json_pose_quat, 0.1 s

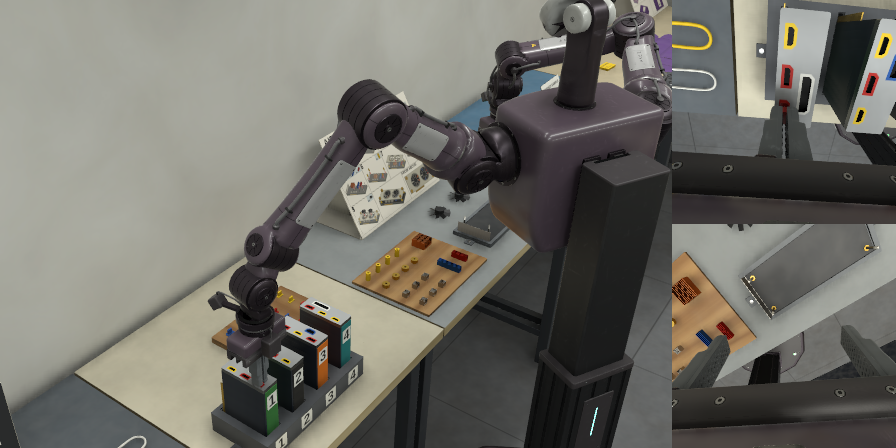R 476 -158 238, 0 0 -100, 0 -100 0, 110. L 14 688 184, 0 0 -100, 47 -88 0, 3. Base. Camera -1051 1032 1221, 77 -36 -53, -42 -91 0
{"right": {"position": [0.476, -0.158, 0.238], "rotation": [0.001, 1.000, 0.000, -0.001], "gripper": 0.110}, "left": {"position": [0.014, 0.688, 0.184], "rotation": [0.001, 0.970, 0.243, 0.000], "gripper": 0.003}, "base": [0.000, 0.000, 0.000]}

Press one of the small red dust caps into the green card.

{"right": {"position": [0.475, -0.158, 0.238]}, "left": {"position": [0.013, 0.688, 0.175], "gripper": 0.000}}
